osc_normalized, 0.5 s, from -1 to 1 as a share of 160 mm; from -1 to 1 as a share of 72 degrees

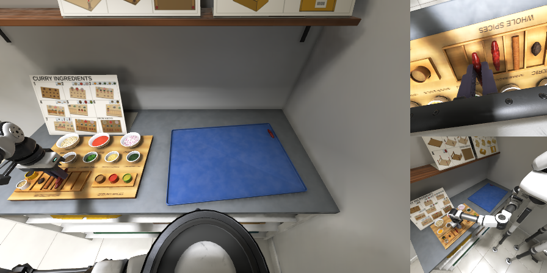R 514 548 76, 0 0 -100, -2 100 0, 12. Base. Head 0 48. Camera 249 0 592, 67 0 -74, 0 -100 0

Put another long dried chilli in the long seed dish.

[0.011, -0.023, -0.165, 0.000, 0.000, 0.000, 0.84, 0.000, 0.000, 0.000, 0.000, 0.000]
